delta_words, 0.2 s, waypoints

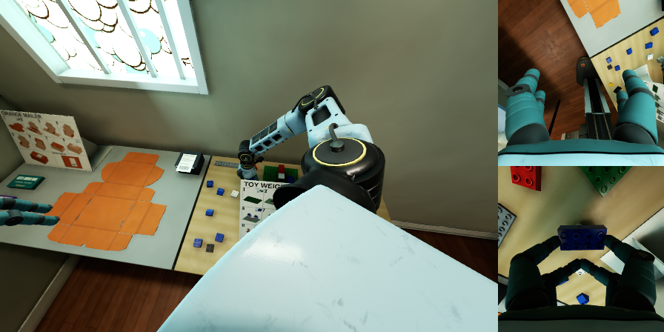R -6 717 429, 1 100 -1, 60 -1 -80, 56, tips 18 -34 130, 19 38 131, -19 5 124, -19 -5 124. L -412 298 55, 0 100 0, 62 0 79, 112, tips 19 66 131, 19 -66 131, -19 -66 131, -19 66 131. Base. Head -52 54. Camera 1564, 0 81 59, 100 0 0

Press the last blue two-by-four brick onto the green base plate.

R right 64 down 8 away 26 cw 25 tipright 1 close 15t500536488i500445474m500482488r500518488 L right 0 B500500500 E501500
